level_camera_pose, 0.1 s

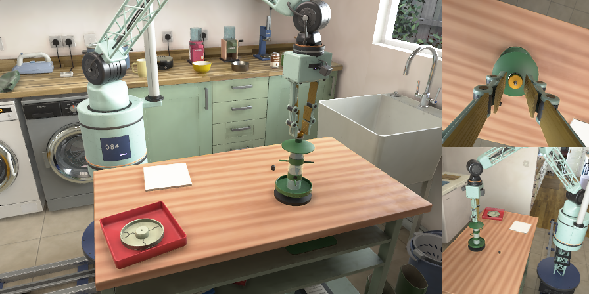R 257 441 1049, 0 100 0, -90 0 -44, 37. Camera 703, 0 44 90, 100 0 0
R564610512500600500410500456037

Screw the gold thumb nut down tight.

R564610512500600500433500426037
